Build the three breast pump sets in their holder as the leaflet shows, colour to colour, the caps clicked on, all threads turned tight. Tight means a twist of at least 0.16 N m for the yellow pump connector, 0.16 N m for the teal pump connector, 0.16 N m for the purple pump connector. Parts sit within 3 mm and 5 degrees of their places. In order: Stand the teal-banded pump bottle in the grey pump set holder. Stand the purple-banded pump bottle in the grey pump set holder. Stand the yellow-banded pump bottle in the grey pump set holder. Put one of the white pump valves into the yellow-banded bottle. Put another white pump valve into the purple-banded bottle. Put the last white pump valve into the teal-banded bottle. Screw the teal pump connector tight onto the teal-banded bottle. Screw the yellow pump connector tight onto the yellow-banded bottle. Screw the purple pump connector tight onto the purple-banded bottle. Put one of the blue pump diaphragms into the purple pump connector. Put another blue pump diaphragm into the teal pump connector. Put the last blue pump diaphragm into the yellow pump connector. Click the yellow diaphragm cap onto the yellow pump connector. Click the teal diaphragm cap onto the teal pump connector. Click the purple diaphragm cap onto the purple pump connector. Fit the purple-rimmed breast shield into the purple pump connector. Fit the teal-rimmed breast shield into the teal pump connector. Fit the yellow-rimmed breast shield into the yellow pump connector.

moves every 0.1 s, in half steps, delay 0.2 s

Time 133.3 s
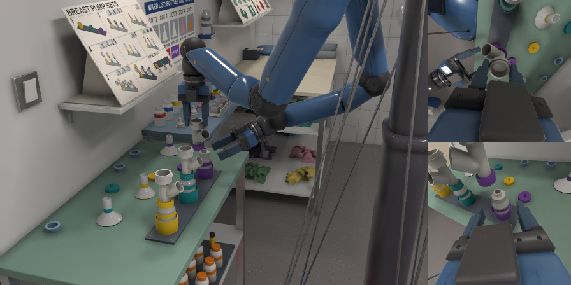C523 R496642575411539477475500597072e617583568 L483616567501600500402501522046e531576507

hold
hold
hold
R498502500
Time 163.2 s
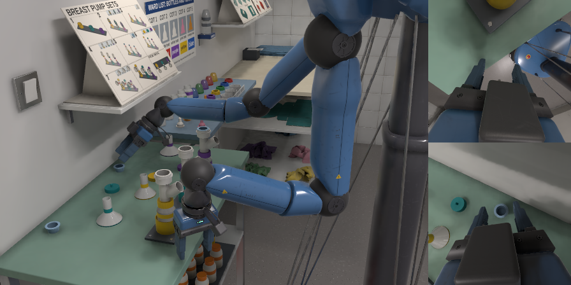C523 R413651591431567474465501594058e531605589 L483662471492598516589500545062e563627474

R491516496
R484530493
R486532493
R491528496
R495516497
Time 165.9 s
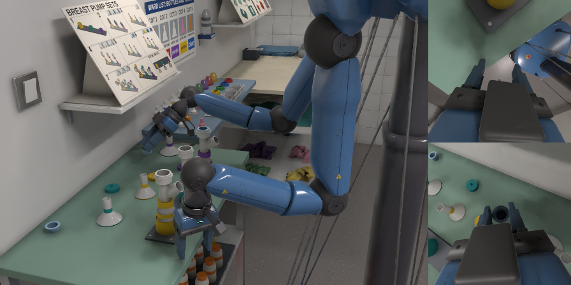C523 R438641590430567474465500594039e553618586 L483662471492598516589500545062e563627474

R564434447
R554432435
R546432427
R541434422
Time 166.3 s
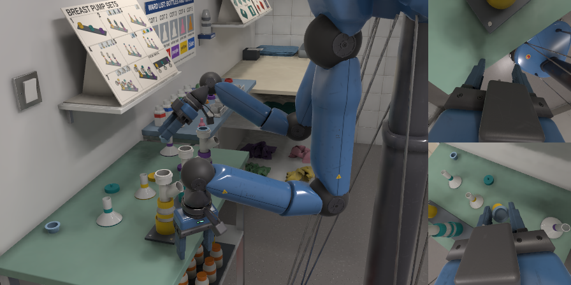C523 R454627580430567474465500594039e565623582 L483662471492598516589500545062e563627474

R540440418
R541446414
R542460409
R541480403
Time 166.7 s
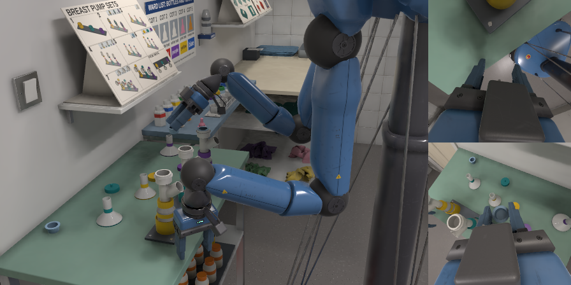C523 R463613562430567474465500594039e566624578 L483662471492598516589500545062e563627474

R535494403
R527498406
R516508433498500500500
R507524466
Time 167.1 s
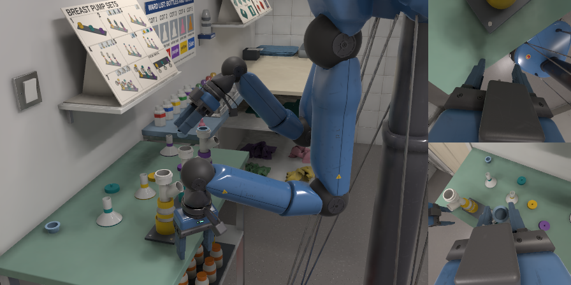C523 R471609541430567474465500594039e568624572 L483662471492598516589500545062e563627474

R502524489
hold
hold
hold
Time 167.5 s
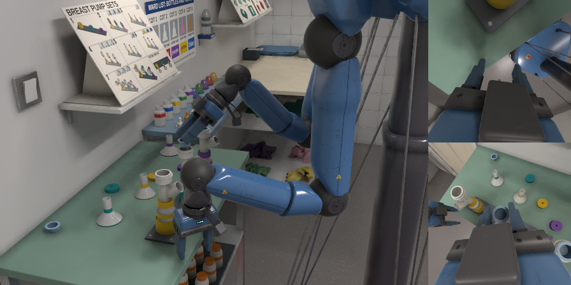C523 R473613534430567474465500594039e571625570 L483662471492598516589500545062e563627474

hold
R500510500
R502522502
R502522502
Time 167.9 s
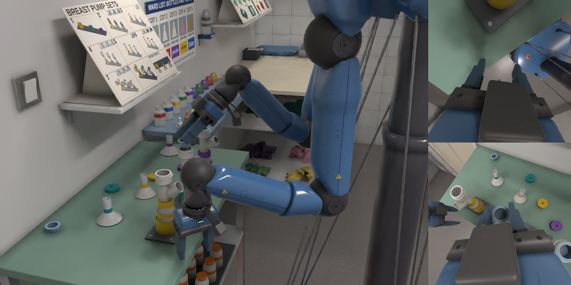C523 R473613534430567474465500594039e572625570 L483662471492598516589500545062e563627474

R500518500
R500510500
hold
hold
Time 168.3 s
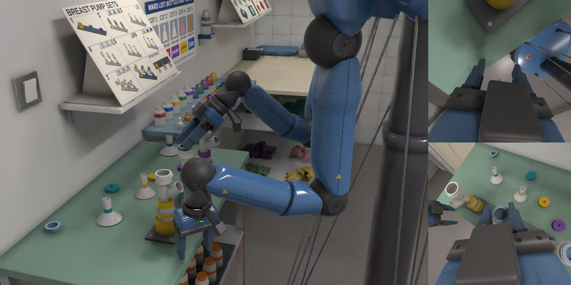C523 R473618534430567474465501594039e574625571 L483662471492598516589500545062e563627474

R500500500500500500519
hold
hold
hold
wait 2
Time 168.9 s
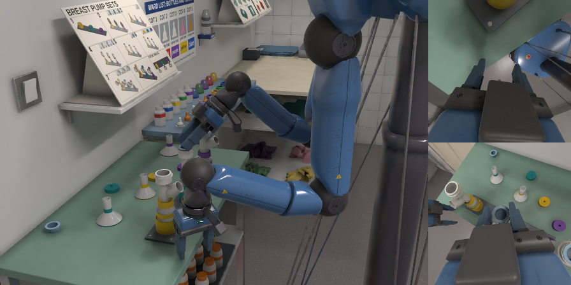C523 R473618534430567474465500594048e575626571 L483662471492598516589500545062e563627474

hold
hold
R503478505 L478494503502496502496
R506458517 L450490506503492503500
R510468549502498500500 L424484510505490505500
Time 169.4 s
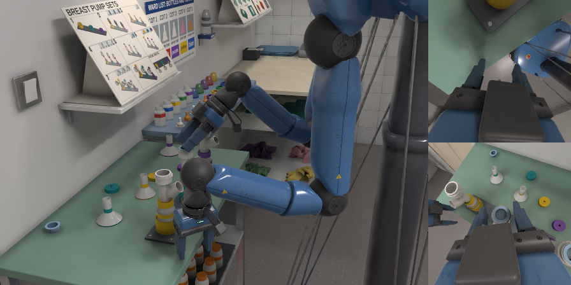C523 R473617534430567474465500594058e575626571 L482662471492598516589500546062e563627474

R517486582502494498500 L407480514508488507500
R523496599502494498500 L397478518508488507500
R524500603502496498500 L395478518506490507500
R524502601502496498500 L397476518506490507500
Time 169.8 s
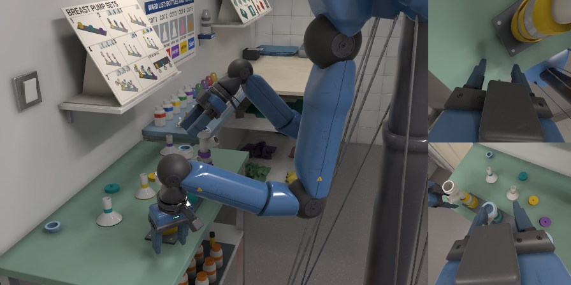C523 R476611548432567472463500593058e574625573 L464659473487597520585501553058e550627472

R524500601502496500500 L396476520506488507500
R522502602502496498500 L396478520508488509500
R522506602502496498500 L394480522508486510500
R520508602502496498500 L395482526511480512500
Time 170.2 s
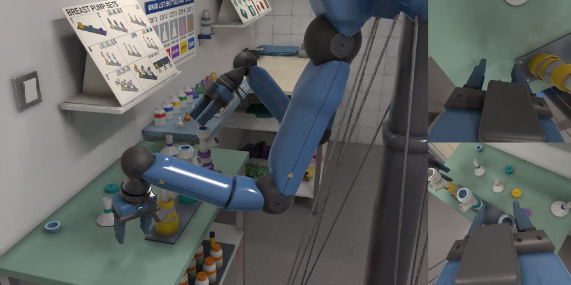C523 R482611570433568471459500591058e579626578 L441654478480595523580502560058e531623471

R520508604502496498500 L396482530515474515500
R522508604502496498500 L395484535516472517500
R521510600502496498500 L396486539516472519500
R520516594502496498500 L398488540516474517500
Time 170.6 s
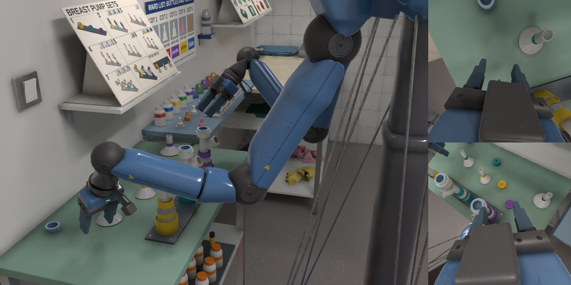C523 R487613593435569469456500590058e578626583 L418650485468591528569502573058e516616472

R518520584502496498500 L400492542513478514500
R511526553 L409498542508486509500
R505528522 L422508539
R503518505 L448518525
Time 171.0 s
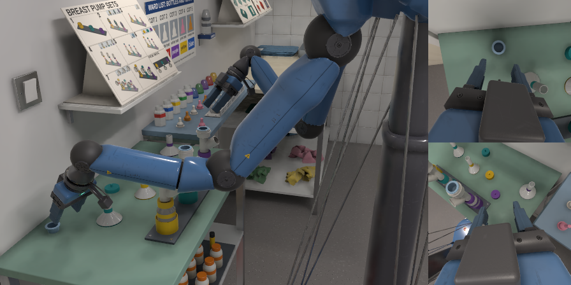C523 R492617613437570467453500588058e575625590 L395648495454583530554500584058e503609474

R500506500 L476524511
L493518504
hold
hold
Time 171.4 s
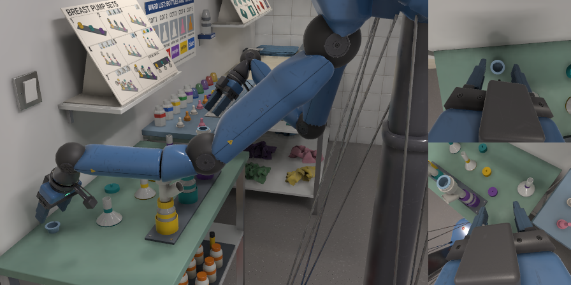C523 R492620614437571467453500588058e577625589 L385652500453583530554500584058e493599477

hold
hold
L496516501
L492532502
L491532504
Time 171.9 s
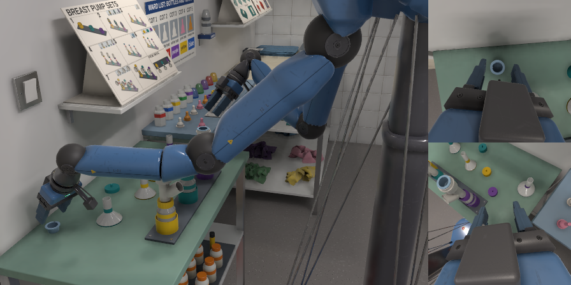C523 R492620614437571467453500588058e577625589 L385653500453583530554500584058e493599478

L493526504500500500476
L497514503
L500504500
hold
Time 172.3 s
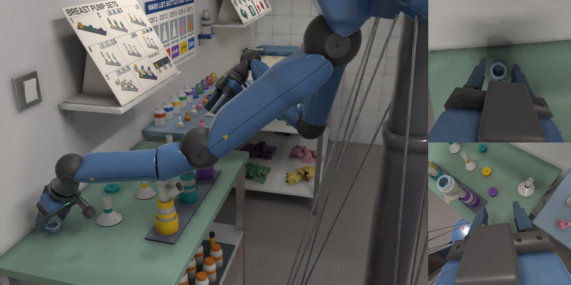C523 R492620614437571467453500588058e577625589 L383659501453583530554500584058e490596478

L502500500
hold
hold
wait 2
L502478500
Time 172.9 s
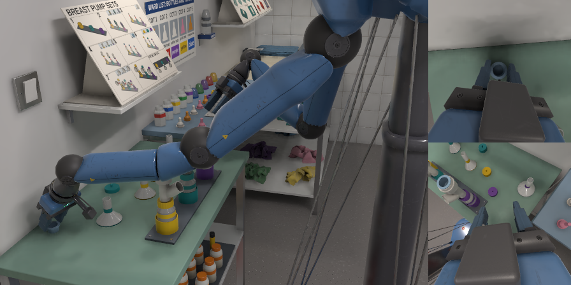C523 R492620614437571467453500588058e577625589 L383660501453583530554500584038e489596478

L506454501
L523436501500498500500
L543426501500494500500
L562428503500494500500
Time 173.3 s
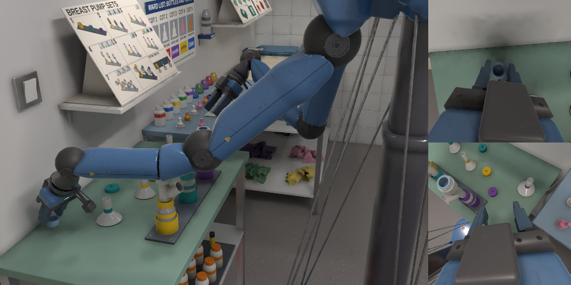C523 R492620614437571467453500588058e577625589 L385653501453583530553500585038e491597478

L577434504500494500500
L582438503500492500500
L584440501500488500500
L585444498500488498500
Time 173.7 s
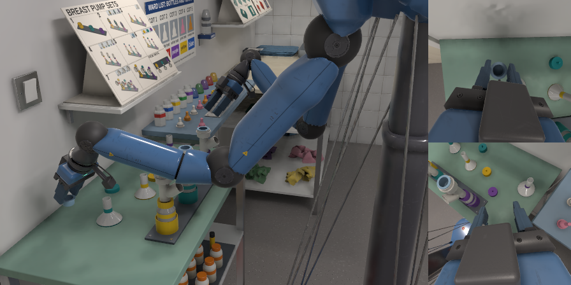C523 R492620614437571467453500588058e577625589 L399637501451583527549501587038e503608478

L587448496500488498500
L589452493500490500500
L592454493
L594458492502498498500
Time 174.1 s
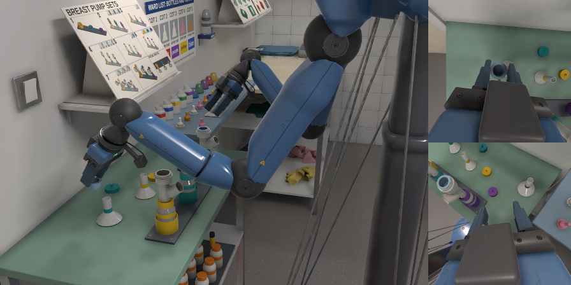C523 R492620614437571467453500588058e577625589 L418625500448583522540501591038e516616479

L594462492502496498500
L597466494500494500500
L595472496500492500500
L592478499500490498500
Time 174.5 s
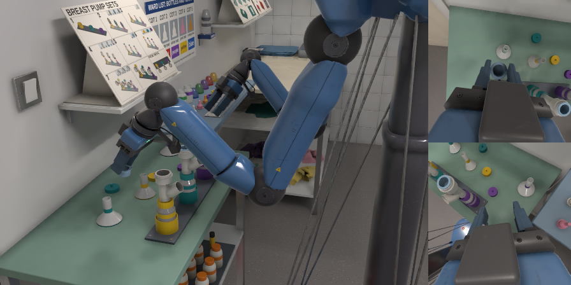C523 R492620614437571467453500588058e577625589 L440616498448583521537500593038e527621478

L585484498500490498500
L561500499500494498500
L533516499
L513514501500498500500
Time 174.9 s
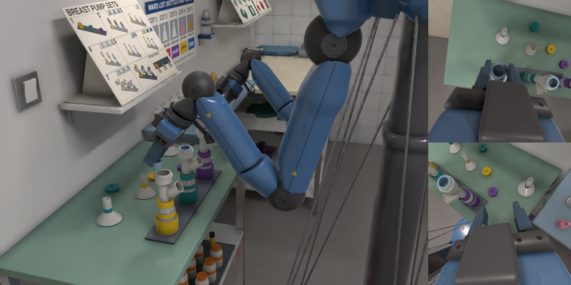C523 R492620614437571467453500588058e577625589 L459611497446583517531500595038e538625477

R500500500
hold
hold
hold
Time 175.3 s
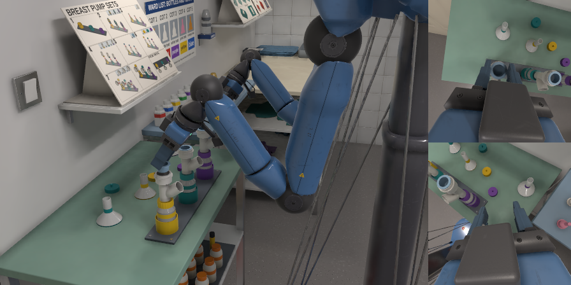C523 R492620614437571467453500588058e577625589 L462614497446583516530500596038e544626477

L500512500
L500524502
L500522502
L500516500
L500510500
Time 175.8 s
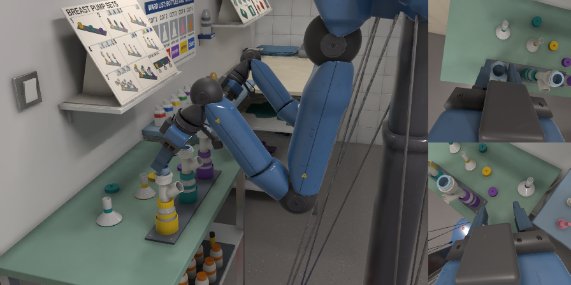C523 R492620614437571467453500588058e577625589 L462616497446583516530501596038e546626476

hold
hold
L500500500500500500520
hold
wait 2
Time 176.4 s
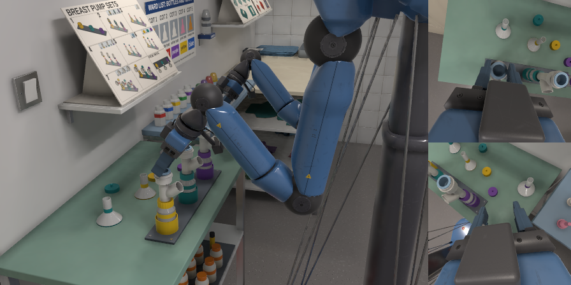C523 R492620614437571467453500588058e577625589 L462619497446583516530500596038e548626476

hold
hold
hold
hold
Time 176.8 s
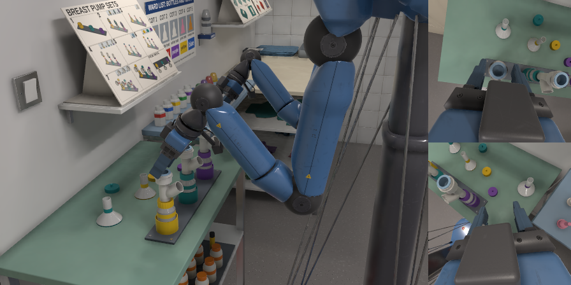C523 R492620614437571467453500588058e577625589 L462619497446583516530500595058e548626476

R483510485500498500470 L496476493500502500500
R463520469500494500500 L492456483502506502500
R445532452498490502500 L479452458504514507500
R434540440498488502500 L465458430504524511500
R429542433498488502500 L457466415507528513500
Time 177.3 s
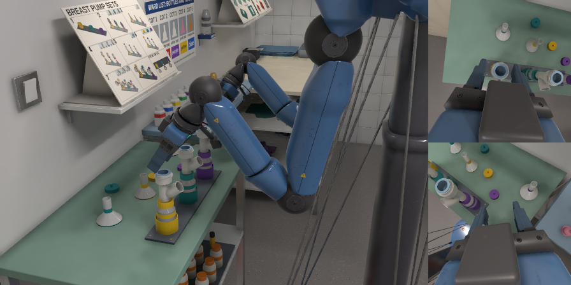C523 R487623610438570465450500587049e576625588 L460613495446582519533500594058e544626476

R424542432498488502500 L457474411507528513500
R425544434498488502500 L461480414507526513500
R427544436498488502500 L466488426507524513500
R427542436499488504500 L477506452504516509500
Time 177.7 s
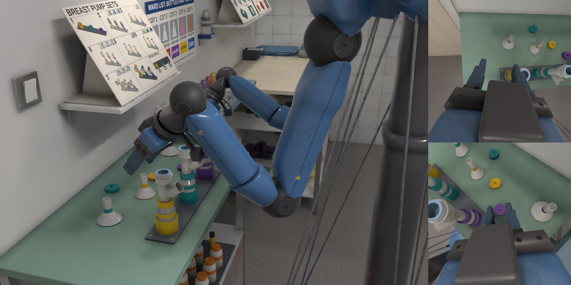C523 R470633596441569458442501582028e571624587 L451606476444575535552499585058e534623469

R427542436499488504500 L489520478501506504500
R432544441498488502500 L497516495
R440544449498490502500
R460540464
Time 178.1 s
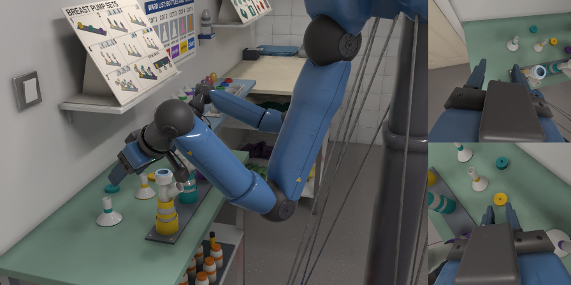C523 R454643581444568452435500576028e562622586 L446607467444571543561500579058e531622463

R477530480
R492516491
hold
hold
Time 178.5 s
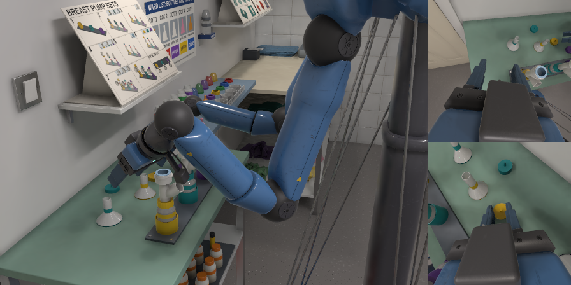C523 R446651575445567450432500574028e555620585 L446608467444571543561500580058e531622463

hold
hold
R495516495
R490530490
R490532490
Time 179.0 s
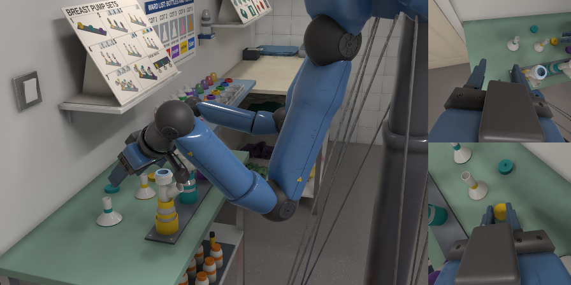C523 R446651574445567450432500574028e555620585 L446608467444571542560500580058e531622463

R492526491
R497516495
hold
hold
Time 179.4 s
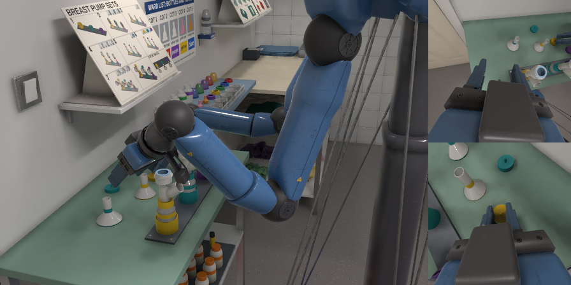C523 R444658572445567450432500574028e554619585 L446608467444571542560500580058e531622463

R500500500500498500472
R500500500
R500500500
hold
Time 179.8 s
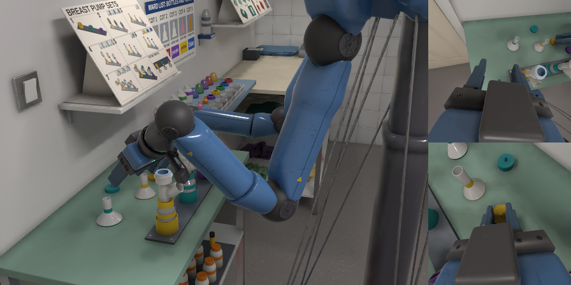C523 R443659572445567449432500573028e554619585 L446608467444571542560500580058e531622463

hold
hold
hold
hold
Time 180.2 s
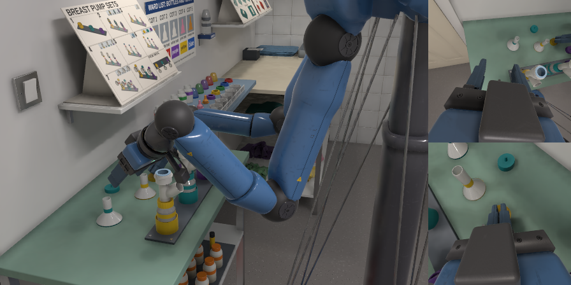C523 R443659572446567449432500573006e553619585 L446608467444571542560500580058e531622463

R500476500
R502450500
R507426492
R515412485
R525406474500496500500
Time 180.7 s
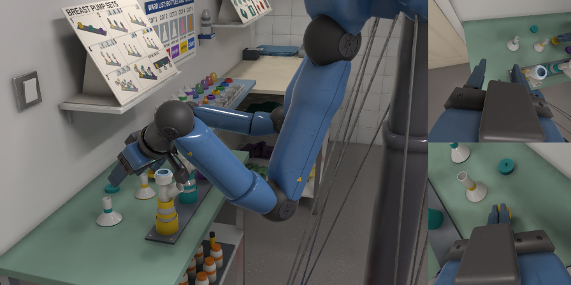C523 R444653572446567449432500573006e554619585 L446608467444571542560500580058e531622463

R531406465500492500500
R534410458500488500500
R534416450498486500500
R531428434498484498500
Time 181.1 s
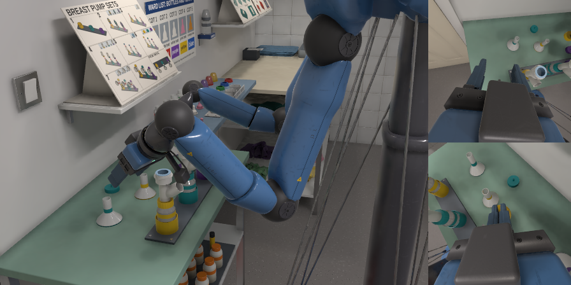C523 R448633567447567448430499571006e554619583 L446608467444571542560500580058e531622463

R528440418500486498500
R521452408500488500500
R518464402500490500500
R518472400500492500500
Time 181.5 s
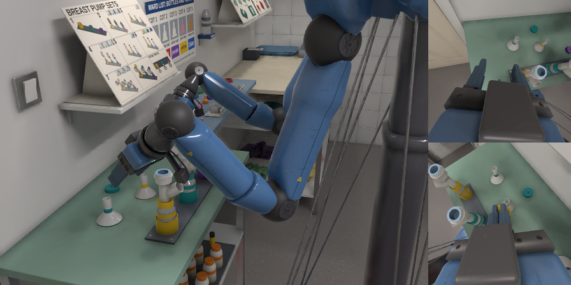C523 R455617552453567443423500564006e552618580 L446608467444571542560500580058e531622463

R515476399498492500500
R513480399498492500500
R513482399500494500500
R515484397500492500500
